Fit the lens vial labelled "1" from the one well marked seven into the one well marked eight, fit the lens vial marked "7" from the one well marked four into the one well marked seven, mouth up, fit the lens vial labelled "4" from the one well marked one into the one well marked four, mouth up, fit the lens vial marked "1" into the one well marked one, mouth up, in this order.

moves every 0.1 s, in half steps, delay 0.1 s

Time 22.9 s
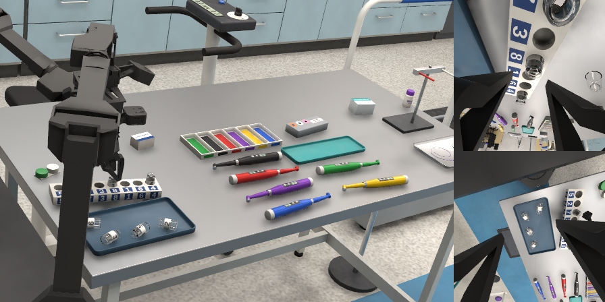C529 R464673560500600499444501583066 L473723611536593511459505591042

L498508500
hold
hold
hold
hold
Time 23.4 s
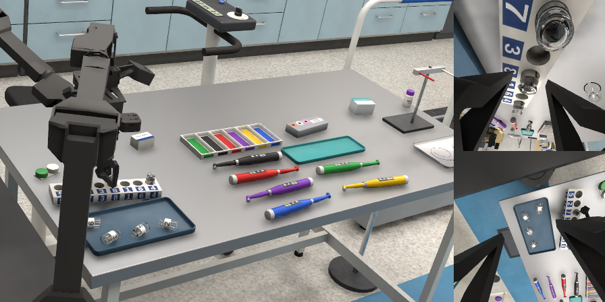C529 R464673560500600499444501583066 L471727611536592511458505591042

L504490496498500498473
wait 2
L504490498
L506474498498500496500
L510448497498500492500
L514424497497500490490
L516404497495502490500
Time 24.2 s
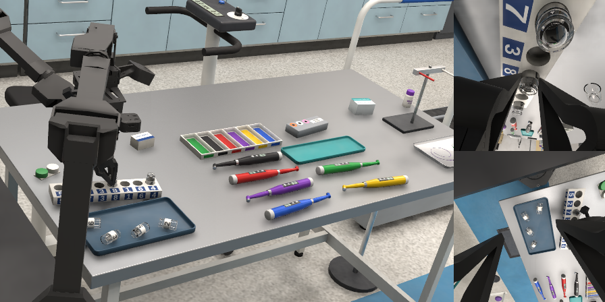C529 R464673560500600499444501583066 L471727611536593511458505591021

L524398499495502490500
L534414502496502492500
L542434508498500494500
L545450512
L541474512
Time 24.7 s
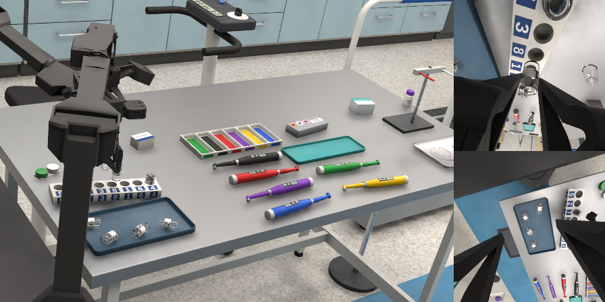C529 R464673560500600499444501583066 L474717611537592510460506591021

L534492508498500494500
L526502505
L514512503500500496500
L508512502
L504504502500500498500
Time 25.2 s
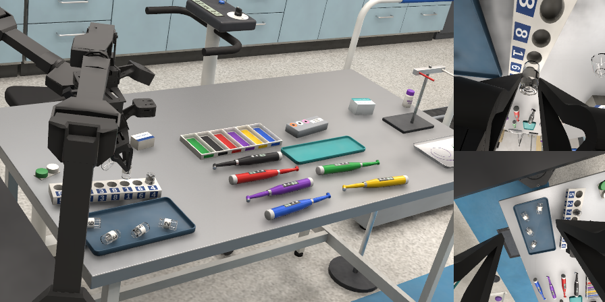C529 R464673560500600499444501583066 L479718613537592510459506591021

L502498502
hold
hold
L502494502500500498500
L502496502
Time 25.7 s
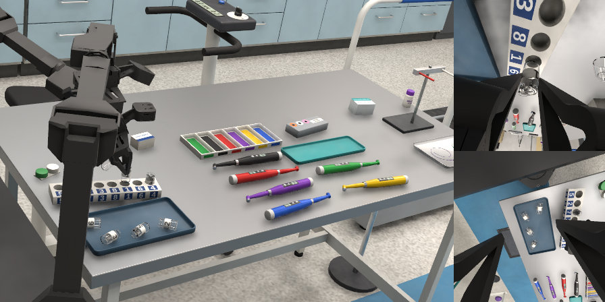C529 R464673560500600499444501583066 L479720613537592511459506591021

L502500502
L502502502
L504504502
L504506504
L504510504500498498500
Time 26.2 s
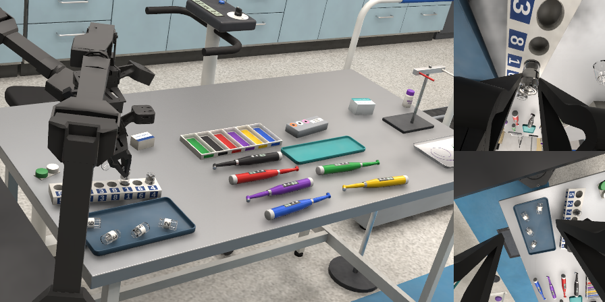C529 R464673560500600499444501583066 L478722614536593511459505591021

L504514504
L504518502
L504516502
hold
hold
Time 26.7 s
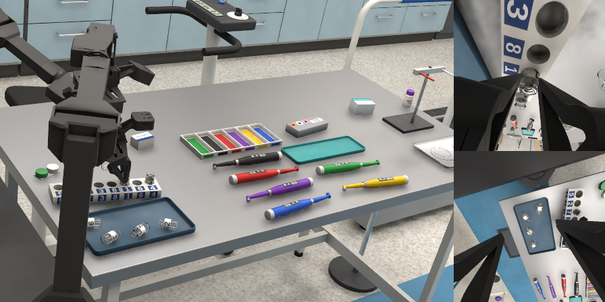C529 R464673560500600499444501583066 L478727614536593511459505591021

L504494502
hold
L504492502500500498521
hold
hold
hold
